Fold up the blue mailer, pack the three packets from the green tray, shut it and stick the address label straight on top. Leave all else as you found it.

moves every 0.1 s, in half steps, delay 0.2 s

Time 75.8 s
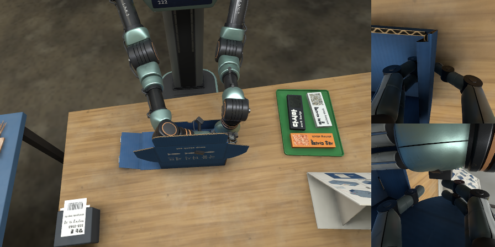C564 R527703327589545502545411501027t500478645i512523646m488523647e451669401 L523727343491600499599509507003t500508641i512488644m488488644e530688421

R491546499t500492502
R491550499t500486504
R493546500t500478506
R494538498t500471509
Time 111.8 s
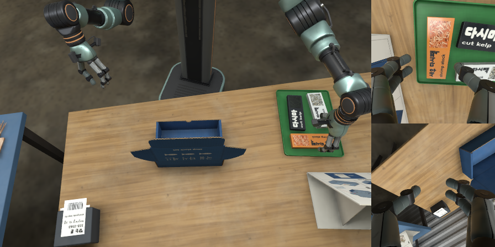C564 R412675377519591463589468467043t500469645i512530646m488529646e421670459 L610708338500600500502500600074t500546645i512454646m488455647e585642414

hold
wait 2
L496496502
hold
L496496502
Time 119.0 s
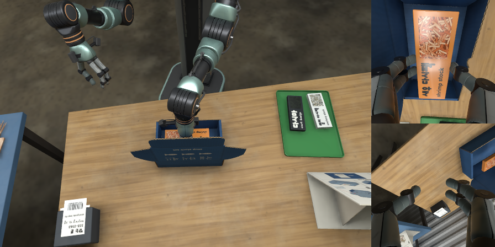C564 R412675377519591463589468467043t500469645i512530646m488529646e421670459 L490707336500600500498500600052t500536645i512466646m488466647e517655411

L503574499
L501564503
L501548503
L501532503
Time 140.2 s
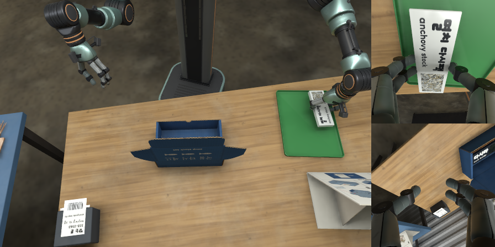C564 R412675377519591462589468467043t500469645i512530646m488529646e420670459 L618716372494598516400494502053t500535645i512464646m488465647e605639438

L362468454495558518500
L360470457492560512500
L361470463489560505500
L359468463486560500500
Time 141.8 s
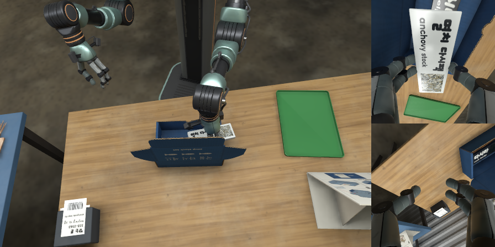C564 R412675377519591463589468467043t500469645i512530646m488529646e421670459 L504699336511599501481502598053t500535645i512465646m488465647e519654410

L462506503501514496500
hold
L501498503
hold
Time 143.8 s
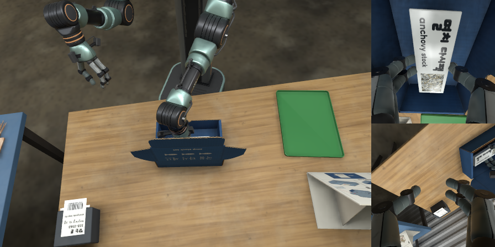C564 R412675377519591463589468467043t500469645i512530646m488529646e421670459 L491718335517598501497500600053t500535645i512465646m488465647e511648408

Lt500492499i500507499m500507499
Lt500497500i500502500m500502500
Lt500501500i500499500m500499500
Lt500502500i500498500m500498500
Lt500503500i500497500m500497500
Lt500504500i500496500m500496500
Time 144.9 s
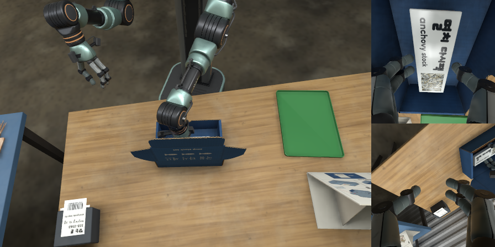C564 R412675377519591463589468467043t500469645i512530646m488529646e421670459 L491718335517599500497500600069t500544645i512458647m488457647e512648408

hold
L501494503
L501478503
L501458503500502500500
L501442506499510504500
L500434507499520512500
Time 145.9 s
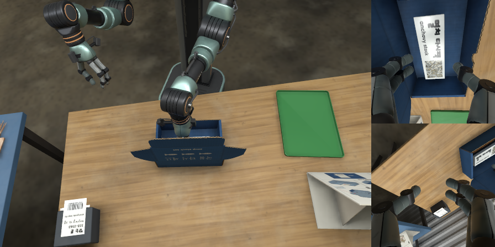C564 R412675377519591463589468467043t500469645i512530646m488529646e421670459 L490703337502600494519505598069t500544645i512458647m488457647e516658414

L506484542469568547500
L510480550457572546500
L512476551454564539500
L511476548456554530500
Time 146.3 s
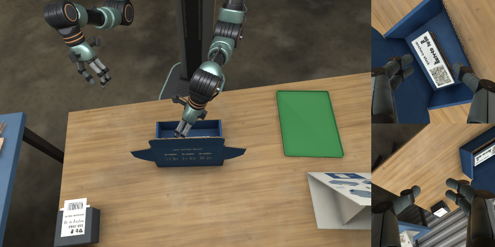C564 R412675377519591463589468467043t500469645i512530646m488529646e421670459 L490698344466592480555537575070t500544645i512458647m488457647e532671427

L507482533468534519500
L503492517484516509500
hold
hold
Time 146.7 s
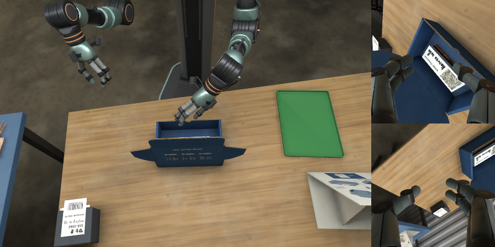C564 R412675377519591462589468467043t500469645i512530646m488529646e421670459 L491695351446580472565560547070t500544645i512458647m488457647e546676438

hold
hold
B501500501
B505500509
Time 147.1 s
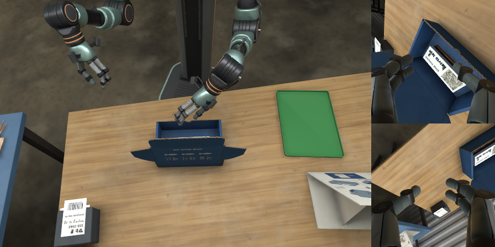C564 R412675377519591463589468467043t500469645i512530646m488529646e421670459 L491695351446580473565560547070t500544645i512458647m488457647e546676437

B514501525
B524503543
B532505557
B536505566
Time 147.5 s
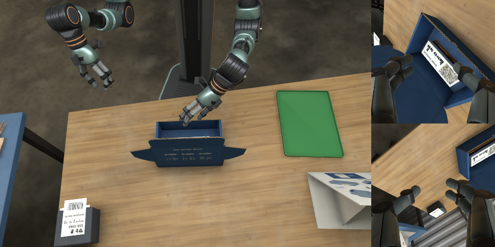C564 R419675368522590463591467473043t500469645i512530646m488529646e422669450 L499694347448580469562560551070t500544645i512458647m488457647e549676436

B537505569
B535505565
B530504556
B523503542
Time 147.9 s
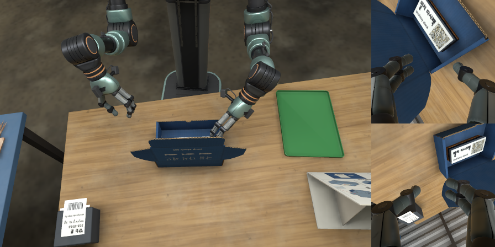C564 R443675341528591469594468490043t500469645i512530646m488529646e431670424 L527695336455580460551560562070t500544645i512458647m488457647e559676434

B513502525
hold
hold
hold
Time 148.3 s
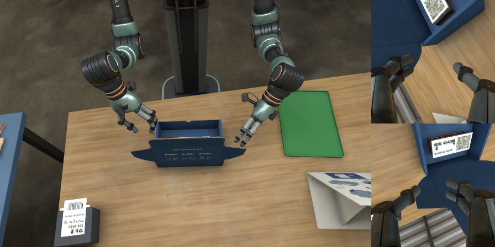C564 R456675332530591471595468498043t500469645i512530646m488529646e437670413 L540695333458580457545560566070t500544645i512458647m488457647e563676434

hold
hold
hold
hold
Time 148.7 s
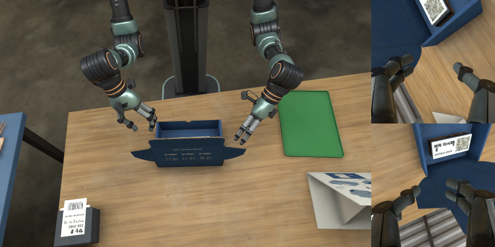C564 R456675333530591471595468498043t500469645i512530646m488529646e437670413 L539695334458580456546560566070t500544645i512458647m488457647e563676434

L499496504
hold
hold
R498492492513508484500t500504500i500496500m500496500 L492472502519504508500t500496500i500504500m500504500
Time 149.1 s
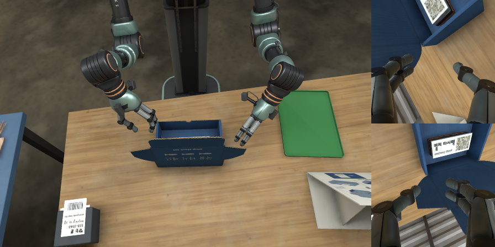C564 R456675333530591471595468498043t500469645i512530646m488529646e437670413 L539694334458580456546560566070t500544645i512458647m488457647e563676434

R495486482529520467500 L482444502539508521500t500488500i500512500m500512500
R485480476549534451500t500504500i500496500m500496500 L473416501554506546500t500488500i500512500
R481478478565544442500t500504500i500496500m500496500 L468408501563496568500t500488500i500512500m500512500
R482470476574554436500t500504500i500496500m500496500 L476398489565484582500t500488500i500512500m500513500
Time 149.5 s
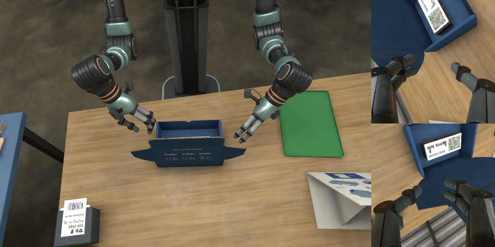C564 R455673330545588483585452479036t500473645i512526646m488526646e427665406 L536685335444579476539551577052t500535646i512466647m488466647e565670422

R484466473579558435500t500504500i500496500m500496500 L486398471565476589500t500498500i500502500m500502500
R489466466581560436500t500505498i500496499m500496499 L493414442563470585500t500494499i500505499m500505499
R495468461581558436500t500501500i500498500m500498500 L492438422557470574500t500498500i500501500m500501500
R502472458580552438500t500505499i500497499m500496499 L485466425543476551500t500495499i500504499m500505499
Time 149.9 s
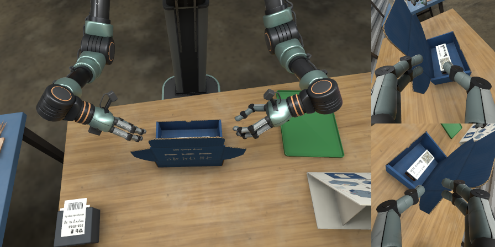C564 R453667324577563502541451423027t500478645i512522646m488521646e412656398 L531665328409540493502522598036t500527645i512474646m488474647e572659409

R506476458576546440500t500499501i500500501m500500501 L478488442528484531500t500498500i500502500m500503500
R515482467563534448500t500503500i500497500m500497500 L482498469514492514500t500498500
R517490478546524461500t500498501i500501501m500502501 Lt500494499i500504499m500504499
R514492490523512479500t500498501 Lt500499500i500501500m500501500
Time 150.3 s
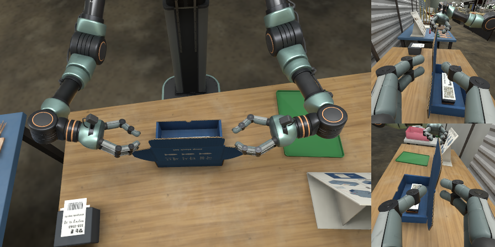C564 R455661315596526497500492400023t500480645i512520646m488520646e409652396 L527661315402517489488497599028t500523645i512477646m488478646e569652401

R507496500507504493500 Lt500496499i500503500m500504499
Rm500501500 Lt500502501i500500501m500500501
hold
R501500506t500504500i500496500m500496500 L495498504t500498501i500503501m500502501
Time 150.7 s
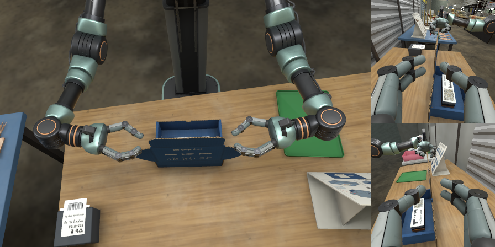C564 R457660313598517495494503400025t500478646i512521647m488521647e410652395 L528660316402517488488497599022t500520645i512480646m488481646e569652401

R514498514493500500500t500505500i500495500m500495500 L477496509494502498500t500496500i500505500m500505500
R530498523487502501500t500505500i500495500m500495500 L458496513489504498500t500495500i500505500m500506500
R543498519t500505500i500495500m500495500 L449498512491502499500t500495500i500506500m500506500
R544496510t500505500i500495500m500495500 L452498507t500495500i500505500m500506500
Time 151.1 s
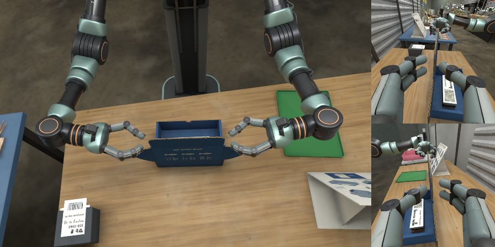C564 R460661315598517493494499400017t500483646i512517647m488517647e411655398 L523660316402518489489501599017t500517645i512483647m488484647e567654402

R537496503t500505500i500495500m500495500 L464498503t500495500i500505500m500506500
R527500503t500505500i500495500m500495500 L476498501t500495500i500506500m500506500
R512500503t500505500i500494500m500495500 L489498502t500495500i500505500m500506500
Rt500505500i500494500m500495500 Lt500495500i500506500m500506500
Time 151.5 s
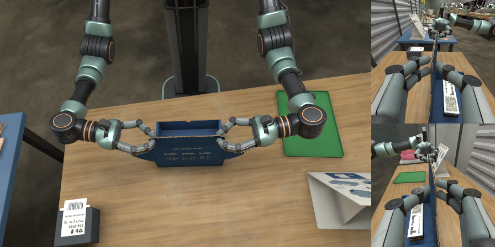C564 R467661316598518493493498400006t500488646i512511647m488511647e415658400 L516661317402517489489502599004t500511645i512489647m488490647e562656403

Rt500505500i500499500m500494500 Lt500499499i500501499m500502499
Rt500504498i500496498m500497498 Lt500492496i500506497m500507496
R501496503t500511493i500490495m500491495 Lt500485492i500511494m500513493
Rt500518489i500484492m500486492 Lt500480489i500515493m500516492
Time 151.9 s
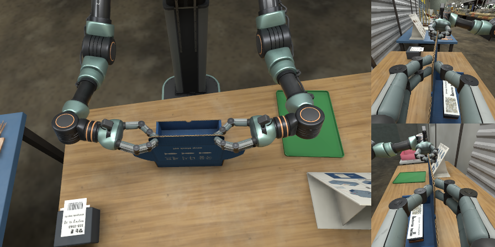C564 R467661316598518493493498400000t500492646i512509647m488508648e415658400 L515660317402518489489502599000t500509645i512492646m488493647e562656403

Rt500520488i500484492m500485492
Rt500519490m500485493 Lm500516492
R499496504496500499500 L502498504496500499500
R498498506487500501500 L503498507487500498500
R498500513469500503500 L500502514469500496500
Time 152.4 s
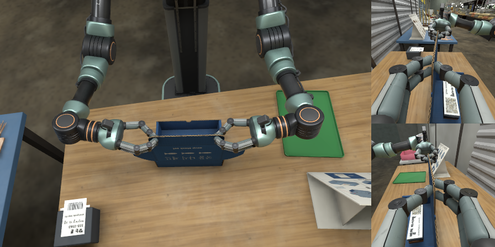C564 R468661316598517493493497400000t500493645i512508646m488507646e416658400 L515660317402517489489503599000t500508645i512493646m488494646e562656403

R498506525443500505500 L501506524443500491500
R498514532421500510500 L501516532422500487500
R499526533409500514500 L502528533410500483500
R500540529404500518500i500482492m500487494 L501542527406500478500i500516492m500514493
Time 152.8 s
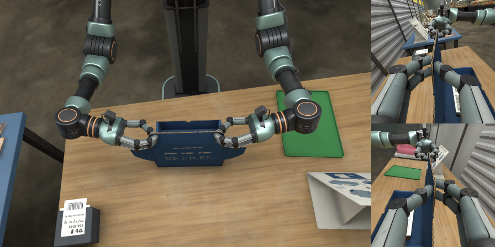C564 R468661320598517486494462408000t500493645i512509646m488506646e414664406 L515661321403517482490538592000t500508645i512492646m488495646e563662409

R499554523399500522500 L502556523400500474500
R499558516400500527500i500484493m500484492 L502560516400500469500i500514493m500517491
R499560512397500532500 L501562510396500464500i500512495
R501556503397500535500i500487494m500481490 L502558501399500461500
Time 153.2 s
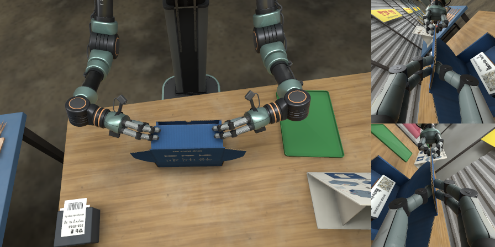C564 R468670324595517474503411455000t500493645i512506645m488510647e413671418 L514670325406517471502589546000t500508644i512495645m488491647e563671421

R500556493401500537500 L502556489401500461500i500510496m500521489
R501552481404500539500t500519489i500489495 L502554479405500458500
R502546472411500539500 L501546469414498457500
R502538472428502536500 L501538469430498461500
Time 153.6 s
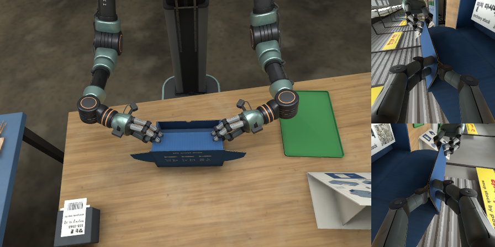C564 R468679323591516462527407524000t500492645i512506645m488510646e415675424 L514679324410516459527593477000t500509645i512495645m488491647e561674427

R502528479451502527500 L501528477452498471500
R500518493481502514500i500488495m500482492 L501518491
R500510507513500499500 L501510506512500501500t500479488m500520491
R498500521543500486500 L502500518542500516500
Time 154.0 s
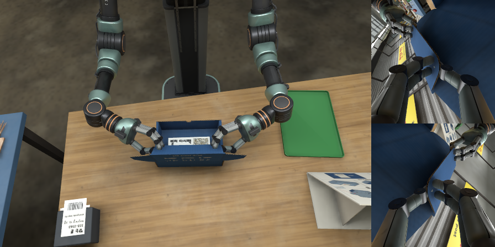C564 R468683318588515455541429557000t500491646i512507645m488509646e417675423 L515683319414515452543572445000t500509646i512494645m488492646e559674426

R499490531568500473500 L501490527568500528500
R499478531584500467500 L502478530582498536500
R498468528594500464500t500521488i500489496 L502468526593498538500
R498464518590500469500 L502464516590500534500
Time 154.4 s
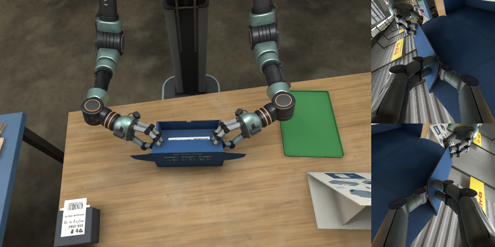C564 R468679323591516462526406523000t500492646i512505645m488510646e415675424 L514679324410516459527594478000t500508645i512495645m488491647e561674427

R498464511583500473500 L502462508581500530500i500509497m500522490
R499472504563500482500 L502472504560500521500
R499484504534500489500 L503486502534500511500
hold
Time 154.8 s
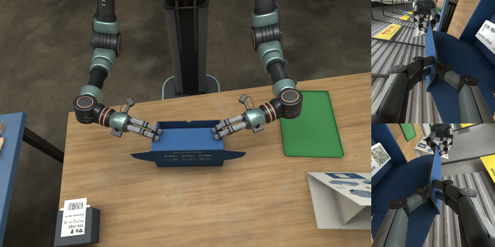C564 R468672325594517472508405470000t500493645i512505645m488510647e413673421 L515672326407517468507595530000t500508645i512495645m488491647e563672424

hold
hold
L502502501
R501498503504500501500t500510495i500495498m500490496 L501498503504498501500t500490495i500505498m500512495
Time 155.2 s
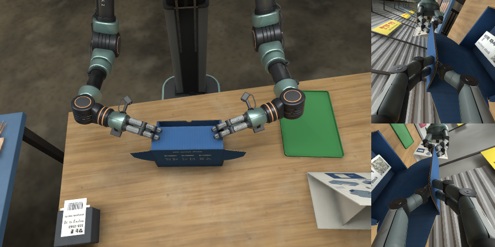C564 R468672325595517473507406466000t500493645i512505645m488510647e413673420 L515672326406517469506594534000t500508645i512495645m488491647e563672423

R500492507510500499500t500499500i500499500m500499500 L500494507509500501500t500499500i500501500m500501500
R495488511511500498500t500498500i500501500m500501500 L505490511512500503500t500501500i500498500m500499500
R489488509508500498500t500498500i500503500m500503500 L512490511509502504500t500502500i500497500m500497500
R473492508t500498500i500504500m500504500 L528492509t500503499i500496500m500496499
R452494507501500498500t500492500i500509500m500508500 L548494508t500508499i500491500m500492499
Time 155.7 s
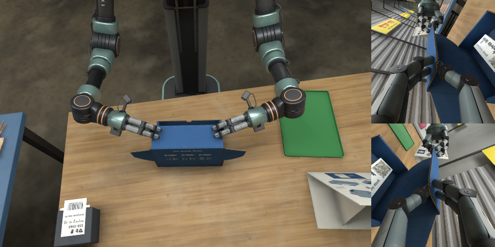C564 R467671326595517474506408460002t500490646i512507646m488511647e412672421 L515671327406517470504592540001t500510646i512494646m488489648e564672424

R435500504509502497500t500488500i500513501m500510500 L566500506511498502500t500512500i500487501m500489499
R420506497527506496500m500507500 L581506501527494506500m500492500
R420512487549510492500t500494500 L579512490549488509500i500493501
R433520477571516487500i500503500 L567518480570484513500
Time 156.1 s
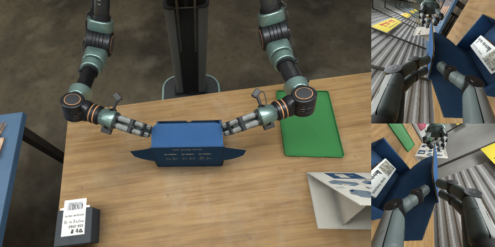C564 R456670327595518474504411455020t500481646i512517646m488520647e403670421 L526670328406518471503589545020t500519645i512483646m488481647e573669424

R446524469587520486500 L556524470585480516500i500498500
R450526467589520485500i500501500 L550526468589480518500
R452528468591520486500 L550528468590480517500
R458532469589520485500 L543532471587480517500
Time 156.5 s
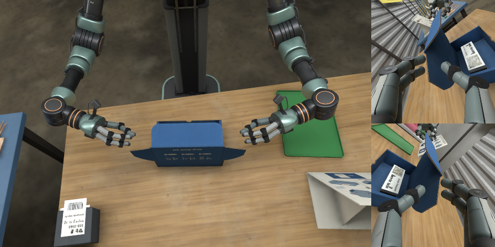C564 R443675322594523474491445417027t500477646i512521647m488522647e398664415 L540675323407524470488556582027t500523645i512479647m488478647e578663418

R477534477570516489500 L524534478570482513500
R507538490538508494500 L492538490539490507500
R522530500514504500500 L478530500
L485514504503500499500
